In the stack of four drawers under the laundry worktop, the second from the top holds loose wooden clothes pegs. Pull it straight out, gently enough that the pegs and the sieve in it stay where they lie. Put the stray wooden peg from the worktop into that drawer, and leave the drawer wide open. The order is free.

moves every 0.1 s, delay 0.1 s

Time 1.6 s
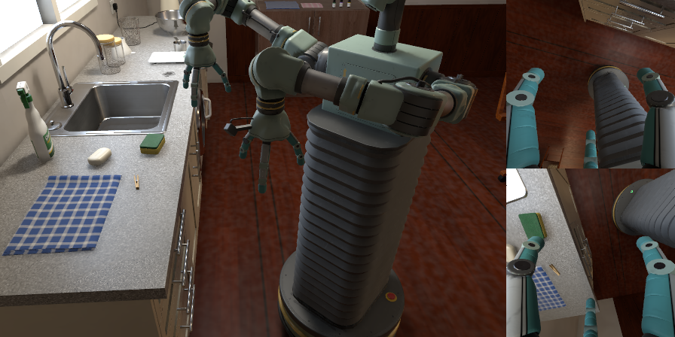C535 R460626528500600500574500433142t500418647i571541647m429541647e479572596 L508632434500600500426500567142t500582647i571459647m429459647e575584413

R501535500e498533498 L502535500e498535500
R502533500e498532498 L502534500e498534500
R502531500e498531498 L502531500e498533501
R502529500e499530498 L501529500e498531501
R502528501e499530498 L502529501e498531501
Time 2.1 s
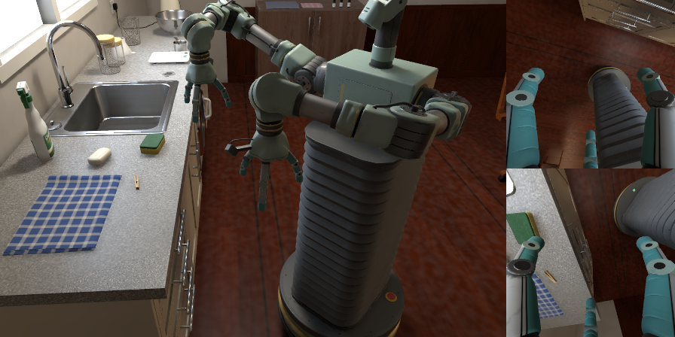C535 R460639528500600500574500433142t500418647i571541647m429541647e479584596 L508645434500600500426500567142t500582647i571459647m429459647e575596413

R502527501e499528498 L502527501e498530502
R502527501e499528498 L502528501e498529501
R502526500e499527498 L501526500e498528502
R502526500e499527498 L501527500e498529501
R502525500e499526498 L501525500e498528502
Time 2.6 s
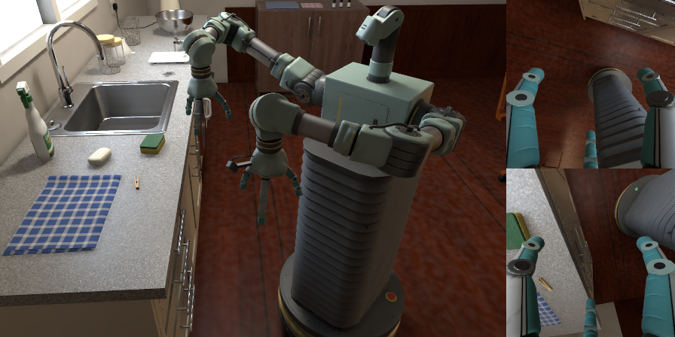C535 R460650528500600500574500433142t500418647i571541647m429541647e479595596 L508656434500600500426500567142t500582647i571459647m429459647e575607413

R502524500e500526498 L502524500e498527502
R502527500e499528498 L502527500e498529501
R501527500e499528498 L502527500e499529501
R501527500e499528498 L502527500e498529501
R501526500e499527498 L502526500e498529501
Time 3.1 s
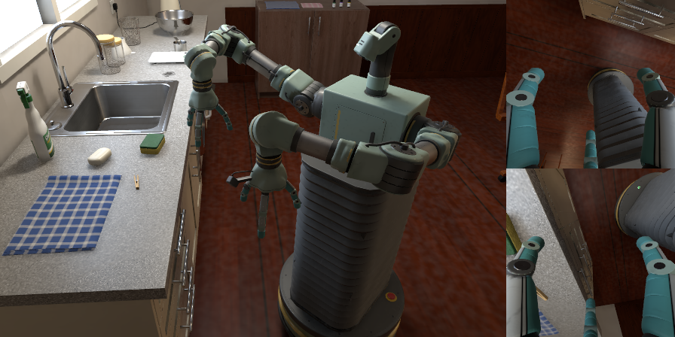C535 R460661528500600500574500433142t500418647i571541647m429541647e479606596 L508667434500600500426500567142t500582647i571459647m429459647e575618413

R502525501e500527498 L502526500e498528501
R502524501e500526498 L502524500e498527502
R502520501e501524497 L502521501e498525503
R501514500e501517497 L501514501
R501507500e500510497
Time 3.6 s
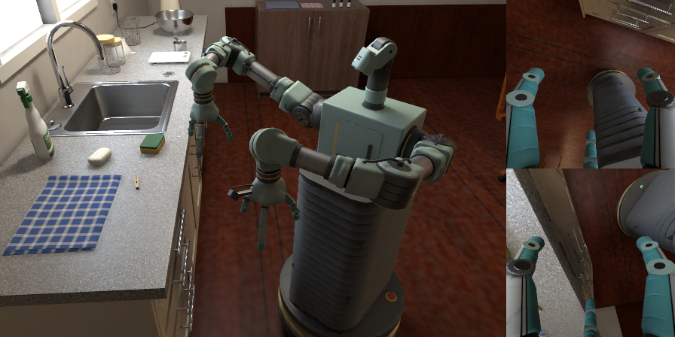C535 R460671528500600500574500433142t500418647i571541647m429541647e479616596 L509677434500600500426500567142t500582647i571459647m429459647e575628413

L501502500
hold
hold
R500500499500501501500t500502500i499499500m501499500 L500503500t500498500i498501500m502501500
R498499497500502502500t500510500i492495500m508495500 L498507502501499501500t500490500i491505500m509505500
R493498495499505504500t500512500i490494500m510494500 L493513504502498502500t500488500i490506500m510506500
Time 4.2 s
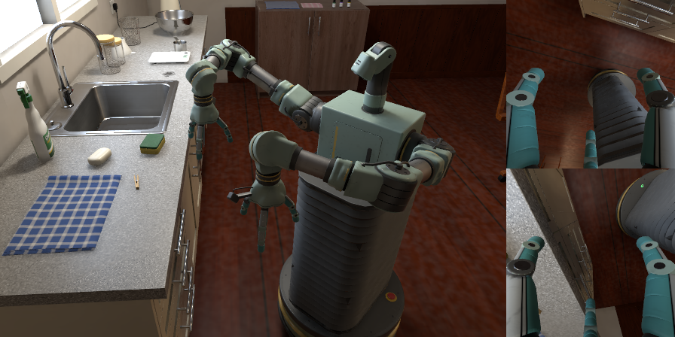C535 R460672528500600500574500433142t500418647i571541647m429541647e479618596 L508678434500600500426500567142t500582647i571459647m429459647e575631414

R489496492498507506500t500511500i490495500m510495500 L488520507503496504500t500489500i490506500m510506500
R482494487496510509500t500507499i491495499m509495499 L481528510503495506500t500492500i491505500m509505500
R476492483494512510500t500506500i491495500m509495500 L475535514503494507500t500494500i490506500m510506500
R470491479490514511500t500505500i491494500m509494500 L470541517501494508500t500495500i490506500m510506500
R466490477487515510500t500506500i490494500m510494500 L467544520499495509500t500495500i490506500m510506500
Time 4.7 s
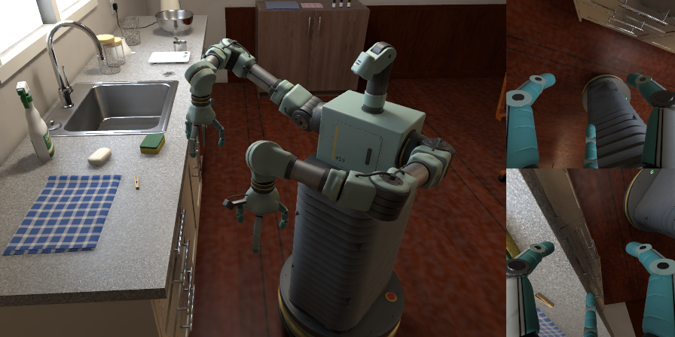C535 R454671524491599496566503425112t500434647i555532647m446532647e479617593 L502687437494600503422493563111t500565647i554469647m446469647e571641414

R464491475484515508500t500507500i490494500m510494500 L465546521497496510500t500493500i490506500m510506500
R463491474482515505500t500508500i490495500m510495500 L464547523495498512500t500492500i490506500m510506500
R462492474482515503500t500508500i490494499m510494499 L464547522493501513500t500492500i490506500m510506500
R461492473483516500500t500508500i490494495m510494495e488510486 L464547522492503514500t500492500i490506500m510506500e481542519
R460494473485518498500t500508500i490494491m510494491 L464547521491506515500t500491500i489506500m511506500
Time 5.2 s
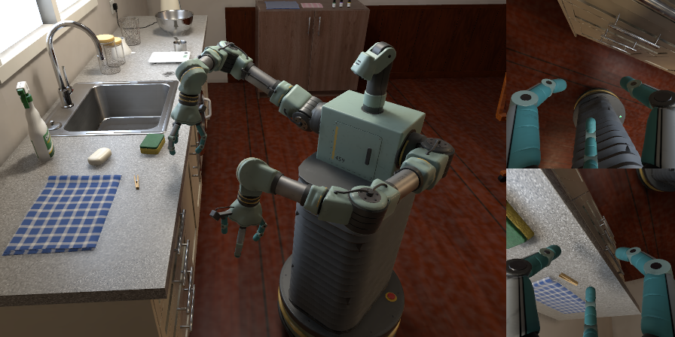C535 R440668515481596481552494415086t500444647i542524647m458524647e477619592 L489704444483598499421487560085t500556647i541476647m459476647e564652418

R460496474488519495500t500508500i488493487m512493487 L464546520491507517500t500491500i489506500m511506500
R461498475491520494500t500511495i490494490m510494490 L465544519491509518500t500489500i490505500m510505500
R463499476494521493500t500512492i496498494m504498494 L467541518492510519500t500488500i495503500m505503500
R465500478498522493500t500512489i497499498m503499498 L470538516493511519500t500488500i497502500m503502500e498537511
R467502480501522492500t500513490i498499500m502499500 L472536515494512519500t500494499i498501499m502501499e501535509
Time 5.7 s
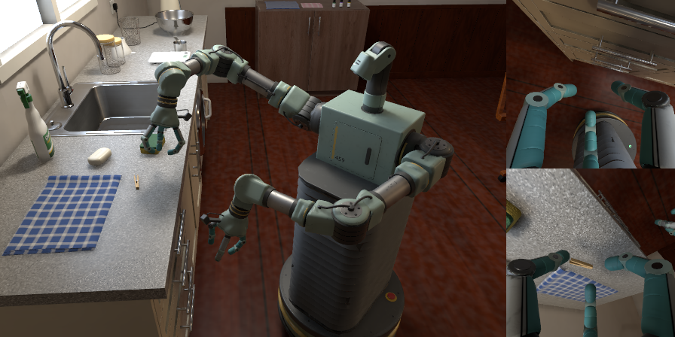C535 R425667505480594471528478407052t500459643i526515633m474515633e472619582 L474721451462592491431478569054t500541647i527484647m473484647e560667425

R469502481503522492500t500509497i496498498m504497498 L475533513496512520500t500493498i489507496m511507496
R472502483505521493500t500507500i487492493m513492493 L477530512497513520500t500496500i499500500m501500500
R476502484506521494500t500496503i499500500m501500500 L481526510498512519500t500494499i494503498m506503498
R480502486507519494500t500498497i502501502m498502502 L485522509499511518500t500487497i488507495m512507495
R484501489507517495500t500499496 L488518507499510515500t500499500i504498501m496498501
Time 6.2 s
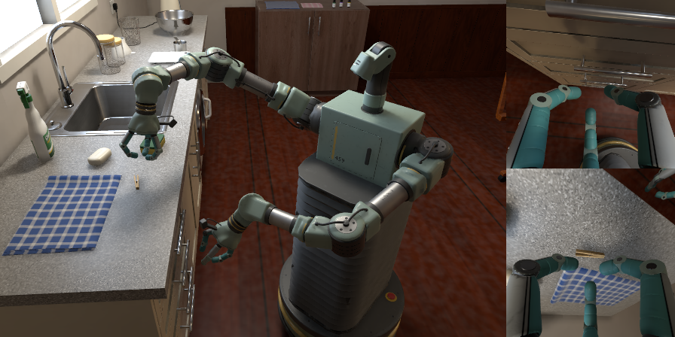C535 R412668498483597480498480402031t500471636i518510629m482510629e469616562 L463734456439579494449467580039t500531646i522487646m478487646e561681427

R487500491506514496500t500503496 L492514506500508513500
R491499493505510498500t500504498i494496497m506496497 L494510504500506510500
R495499495503507499500t500509496i485491491m515491491 L497506503500504507500
Rt500502500i500500499m500500499
Rt500498501i506504503m494503503
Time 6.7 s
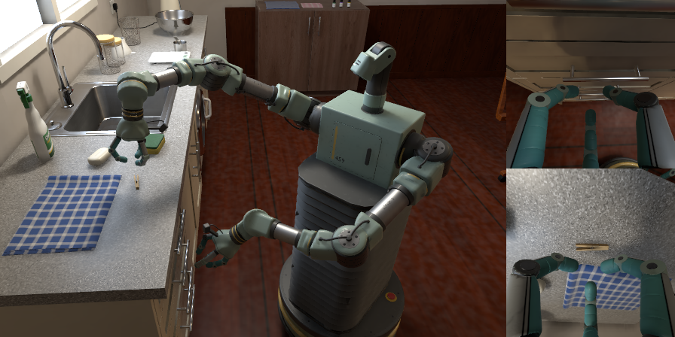C535 R406669495486599491479488403024t500476631i515509628m485509628e469616545 L459740459426568501464460585043t500530646i526485646m475485646e566692428

Ri510506505
hold
hold
hold
hold
R503497501 L502497500
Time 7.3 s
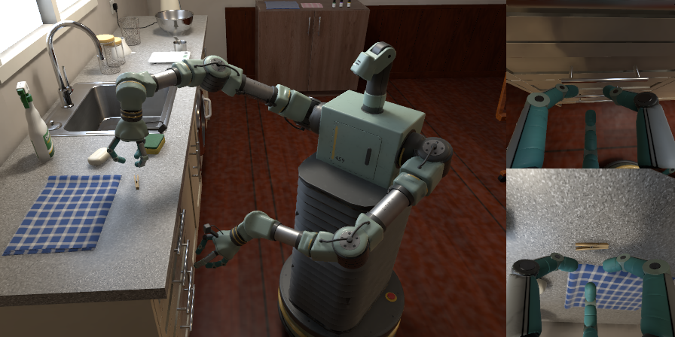C535 R406669494486599491478488403040t500471633i524514632m476514633e469616545 L458740459426567501465460585043t500530646i526485646m474485646e566693428

L503497500
hold
R503498501
hold
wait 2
L498500500
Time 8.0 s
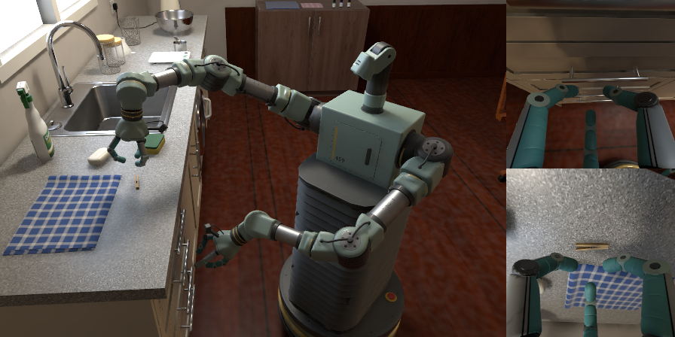C535 R407669495486599491478488403040t500472633i524514632m476514633e469616545 L459740459426567501465460585043t500530646i526485646m474485646e566693428

L494502500
L487506499
L480510498
L475514498
L473515498
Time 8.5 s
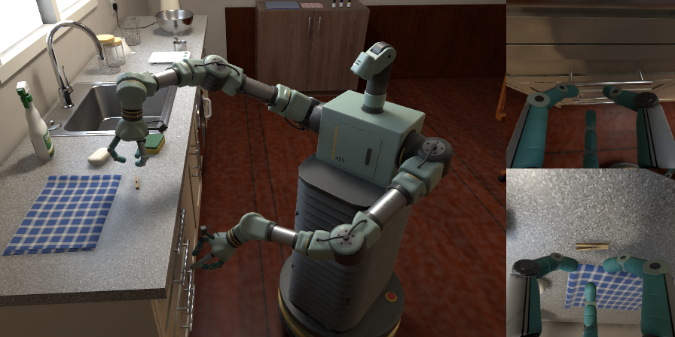C535 R407669495486599491478488403040t500472633i524514632m476514633e469616545 L454742458426567501465460585043t500530646i526485646m474485646e564693431

L475515499
L478515499
L482514500
L484514500t500497500i497502500m503502500
L486511500t500496500i496502500m504502500
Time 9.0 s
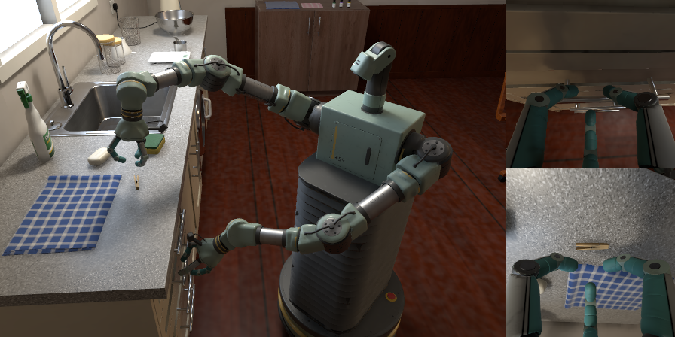C535 R407669495486599491478488403040t500472633i524514632m476514633e469616545 L445749458426567501465460585043t500530646i526485646m474485646e557694442

L490509500
L494505500t500496500i496502500m504502500
Lt500496500i496502500m504502500
L502499500t500501500i501500500m499500500
L502498501i502499500m498499500
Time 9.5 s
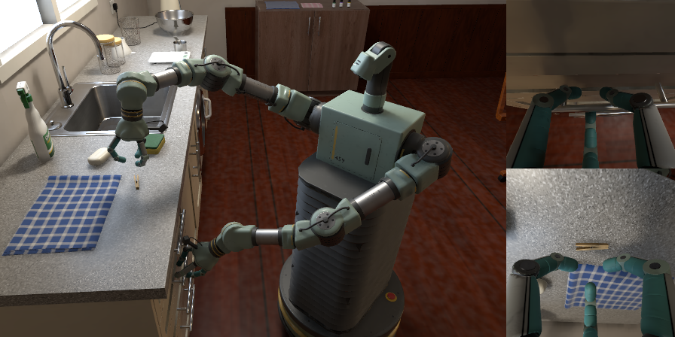C535 R407669494486599491478488403040t500472633i524514632m476514633e469616545 L441751458425567501465460585031t500524646i520488647m480488647e554694450

hold
hold
hold
L503498500500500501500t500497500i496502500m504502500
L503498500500500503500t500496500
L503499500500500505500
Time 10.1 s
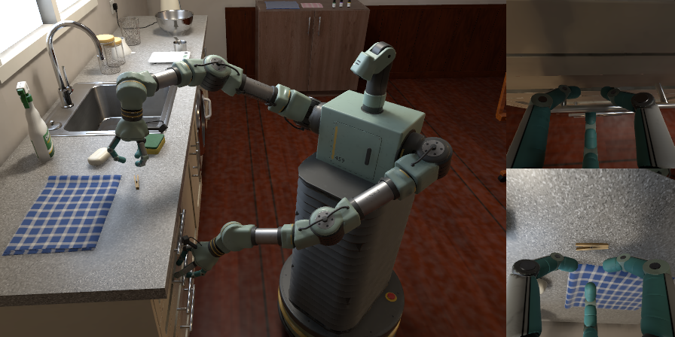C535 R407669495486599491478488403040t500472633i524514632m476514633e469616545 L441751458425567501465460585034t500525646i522488647m479488647e554694450

L503500500500500507500t500496500i496503500m504503500
L503500500500500507500t500496500i496503500m504503500
Li496503500m504503500
L502499501500500504500t500496501i495502500m505502500
L502498500t500496501i495502500m505502500
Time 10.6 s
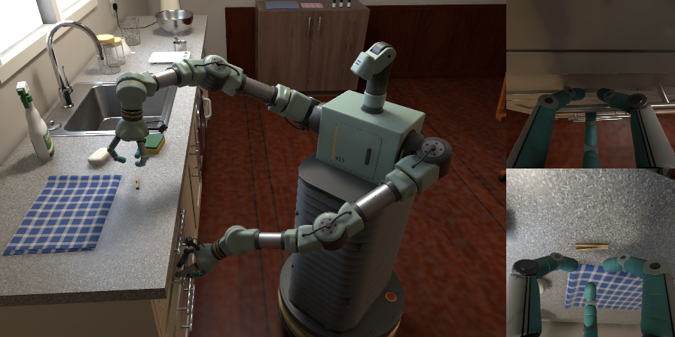C535 R407669495486599491478488403040t500472633i524514632m476514633e469616545 L441752458421561501468457585021t500519646i516491647m484491647e556697448

Lt500496500i495502500m505502500
Lt500494500i495503500m505503500
Lt500494500i495503500m501501500
Lt500495500i495503500
Lt500494500i495503500
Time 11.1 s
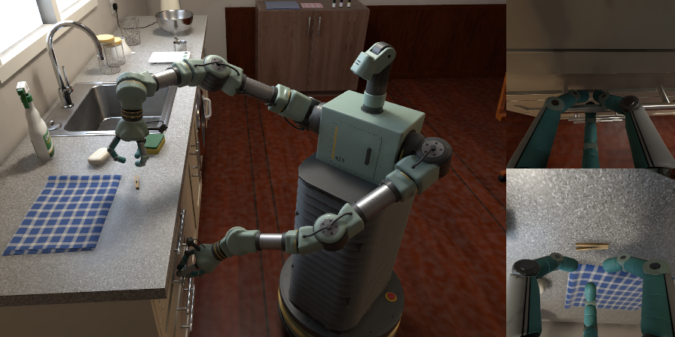C535 R407669495486599491478488403040t500472633i524514632m476514633e469616545 L441752458420560501469457585008t500512647i509494647m488493648e557698448

Lt500494500i495503500m500500499
Lt500495500
Lt500497498i495504497m507504497
Li495504496m507504497
Lt500496497i494505496m508505497
L504497501
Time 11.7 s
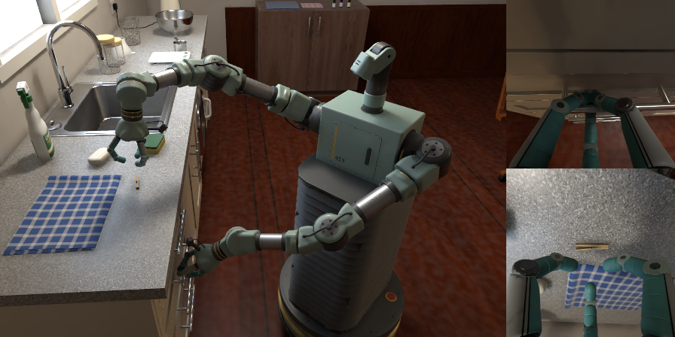C535 R407669495486599491478488403040t500472633i524514632m476514633e469616545 L441752458420560501469457585002t500508647i505496647m489494647e557698448

L505497501t500486492i483511488m519511489
L509497501t500481489i477514482m524514484
L515497502499500499500t500483490i479513484m522512485
L522496502500501498500t500481488i477515480m524514482
L530496502502502497500t500478486i473517476m527516478
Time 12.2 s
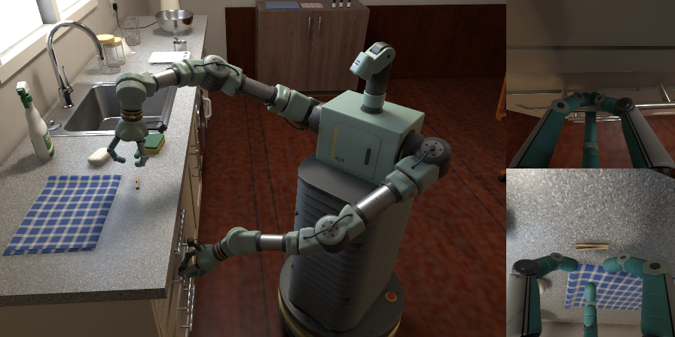C535 R406669495486599491478488403040t500472633i524514632m476514633e469616545 L442752458420560501469457585000t500506646i504496647m491495647e558699446

L538495502504503495500t500476483i470519472m530518474
L545495502506505494500t500474481i468520468m533519470
L550495502508506492500t500472479i466522464m535520466
L556495502509508490500
L561494502510509489500
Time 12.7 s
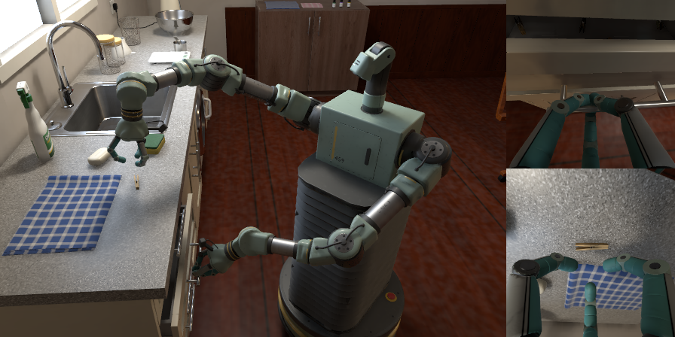C535 R407669494486599491478488403040t500472633i524514632m476514633e469616546 L456753459425565508470455584000t500505645i502495646m492495646e569701431

L565494503511510488500
L568494503511510487500
L569493503512510487500
L570493503512510487500
L569493503512510487500
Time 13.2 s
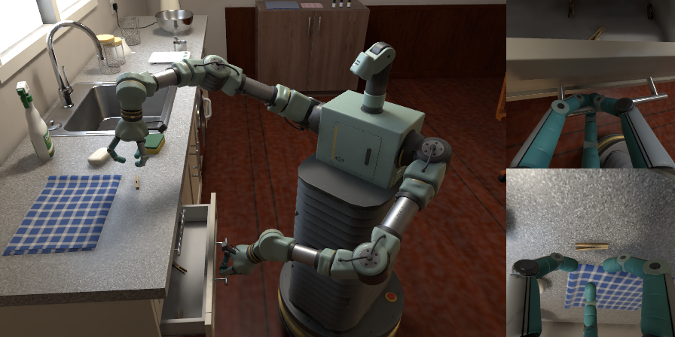C535 R406669494486599491478488403040t500472633i524514632m476514633e469616546 L478753460436573524472449581000t500505645i502495646m492496646e579698418

L569493503510509489500
L569492503508507492500
L570492503
L570493504
L570493504501501500500
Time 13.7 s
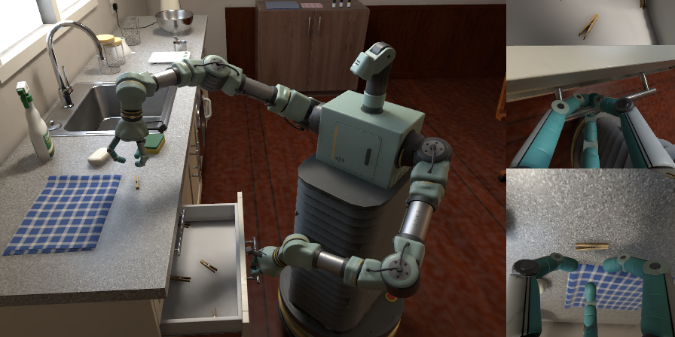C535 R406669495486599491478488403040t500472633i524514632m476514633e469616546 L503753461449577539473443578000t500504645i502495646m492495646e595696407

L568494504500500502500
L565494504
L559495504500500503500
L553496504
L546496503501500502500
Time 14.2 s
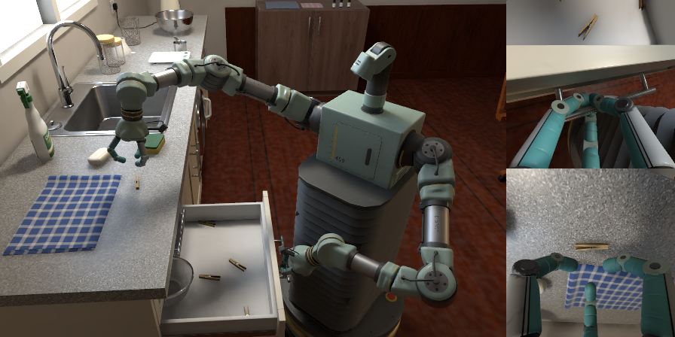C535 R407669495486599491478488403040t500472633i524514632m476514633e469616546 L527753462448576539474443577000t500504645i502495646m492495646e616699401

L539497503
L533497502
L525497502
L519497502
L513497501
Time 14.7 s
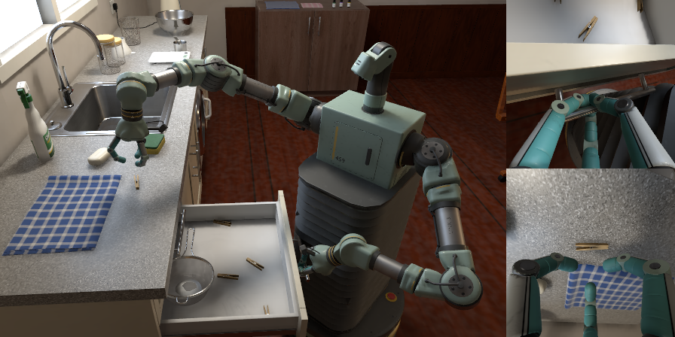C535 R407669495486599491478488403040t500472633i524514632m476514633e469616545 L541753463446575539474442577000t500504645i502495646m492496646e630700400

L508497501
hold
hold
hold
R503503500501500499500 Lt500477483i471521470m531518472
R505509499502500497500 L502498501t500495494i490510488m514508488
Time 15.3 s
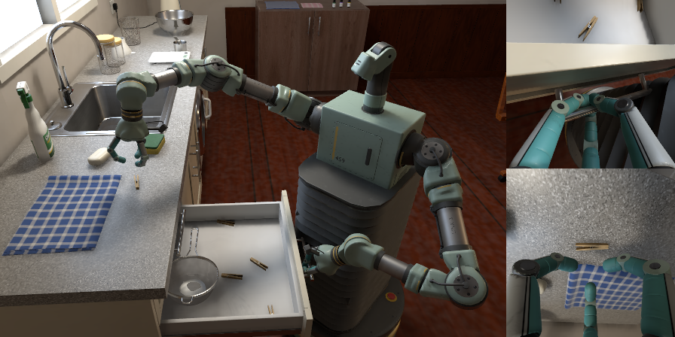C535 R407669495486599491478488403040t500472633i524514632m476514633e469616545 L544753463446575539474441577000t500504645i502495646m492496646e632700400

R507521498504500494500 Lt500517501i514496499m491494499
R508531497505500491500 Lt500520501i523490501m482489501
R508537497505499492500 Lt500522502i524489502m480488501
R506538498504500493500 Li522488502m483491501
R504533499 Lt500507501i516488501m494497500
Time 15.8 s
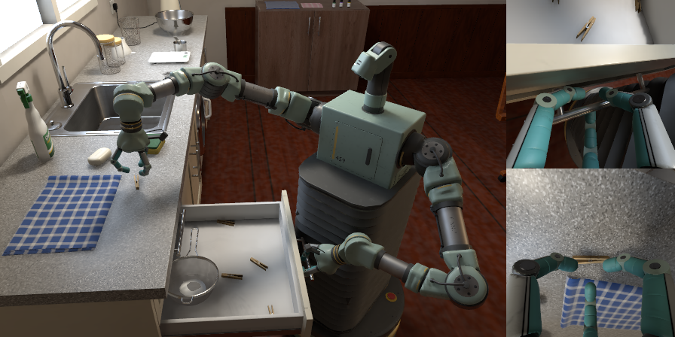C535 R409679494495600496477495403040t500472633i524514632m476514633e468620540 L544753464446575540475441577033t500525646i520492645m476486646e632700400

R503525500t500506500i497498500m504498500 Li514488501
R502518500i496497500m505497500 Li514487502m502501500
R502513500t500506500 Li514486503
R502508499t500503500i496498500m505497500 L501498495i513486503
Rt500503500i496498500m505497500 L504495493i513485503
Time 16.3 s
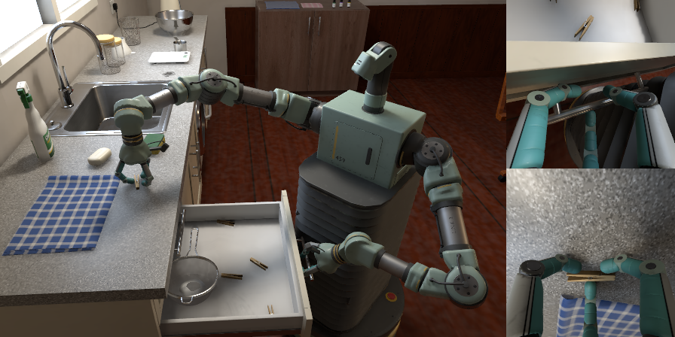C535 R409688494497600498477497403030t500478633i521511632m480511633e466625539 L544753465447575540475441577042t500530647i525490645m474485646e632700400

Ri496498500m505497500 L508489489i513485503
Rt500503500i496498500m505497499 L514482486i512485503
Rt500503500i496498500m505497499 L519475484i508487502
Rt500503501i496498501m501500500 L524469482i503490501
Rt500500499i498499499m503499498 L525468482i499494500
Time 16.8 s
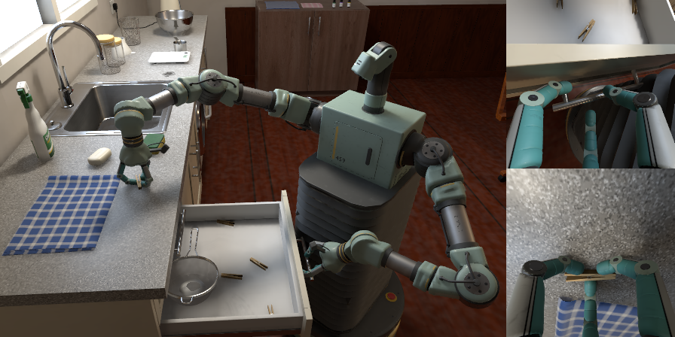C535 R409688493497600498477497403020t500481632i516509632m486508633e466626539 L548747461446575539475442577052t500530647i536477648m474485646e636696398

Rt500502498i494497496m507496495 L522470485500500500500i493505500
Rt500505496i491496493m512494492 L517476489i491510499
L512483493i492510499
Ri492498495 Li494507499
Ri493500497m510494494 L504494499i497503499
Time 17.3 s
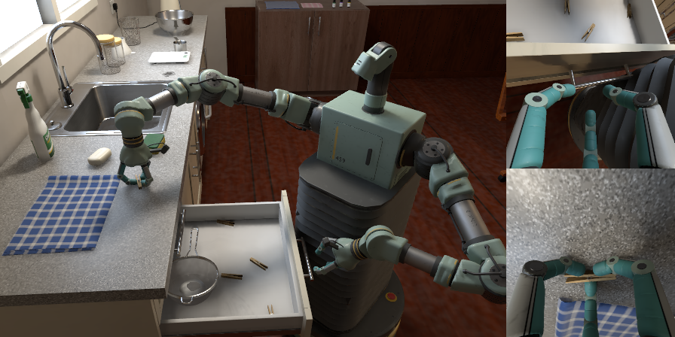C535 R409689493497600498477497403015t500483631i513505630m487508631e466626540 L555738455446575539475442577046t500530647i528483647m474485646e645686395

Ri493501497m509493494 L502497500
hold
Ri493502497
Rm509493493
hold
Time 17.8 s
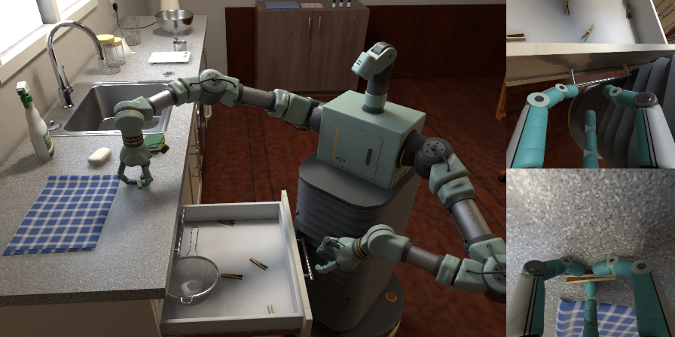C535 R409689493497600498477497403015t500483631i513505630m487508632e466626540 L556737455447575539475442577044t500530647i526485647m474485646e646685395

hold
Ri493503497m509493494
L500500501
hold
hold
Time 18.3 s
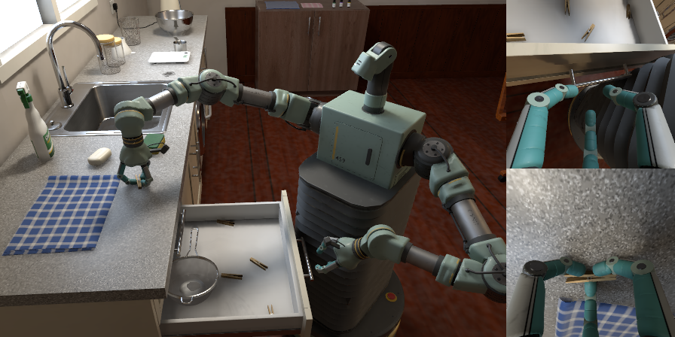C535 R409689493497600498477497403015t500483631i513505630m487508631e466626540 L555737455446575539475442577044t500530647i526485647m474485646e646685395

hold
Ri492504497m508492493
hold
hold
R501494501i494498496m511495494
R502489501
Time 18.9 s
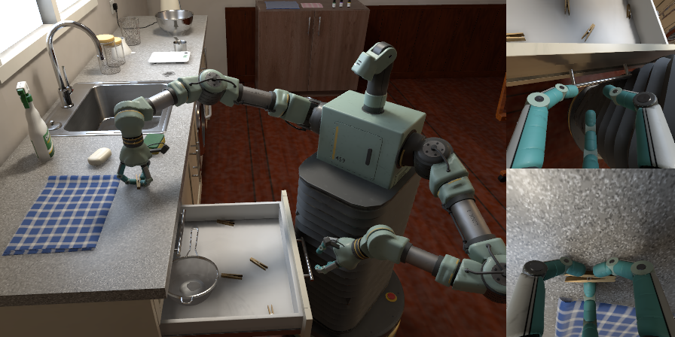C535 R409689493497600498477497403015t500483631i512506630m485507631e466626540 L555737455447575539475442577044t500530647i526485647m474485646e646686395

R502479501
R503470502500499500500
R507460508499498499500
R514453515498496498500 L501499500
R524452529495493496500m510494494e506475540
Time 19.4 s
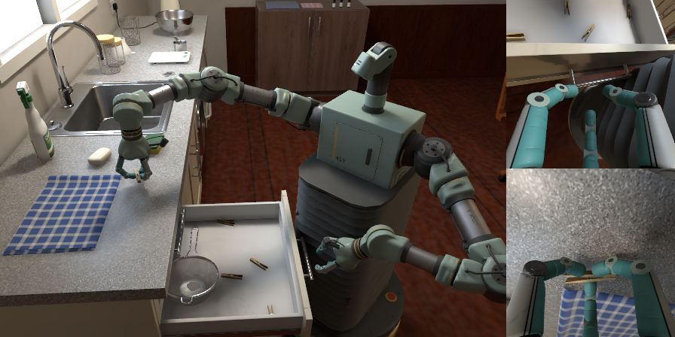C535 R410682494498600498478497403014t500484630i513504630m486508631e467622539 L555737455447575539475442577044t500530647i526485647m474485646e646686395

R534456541493491494500i493501496
R542463549490488492500
R548469551488487491500
R553477549485486492500
R557485545482486492500i493501497e512520591
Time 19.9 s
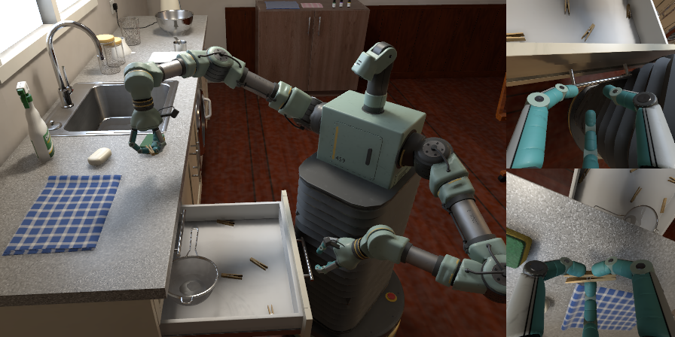C535 R421666507505599488489489401014t500484630i512504629m486508631e471613562 L555737455447575539475442577044t500530647i526485647m474485646e646686395

R560495539479487493500
R560505532477488494500
R559516523476489496500m510493494
R558527515476490498500
R556538506476491501500i493502497
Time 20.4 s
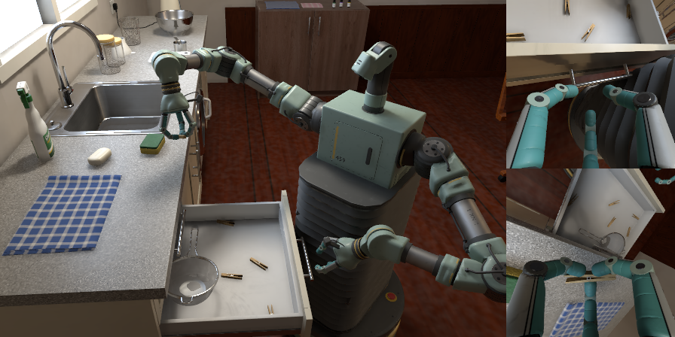C535 R443664521517592464503463407014t500484630i512504630m486507631e475627596 L555737455447575539475442577044t500530647i526485647m474485646e646685395

R555546498477492502500
R551553490479493504500
R548557485482494505500e518594514
R544560482486494507500e521578510
R540561480489495508500
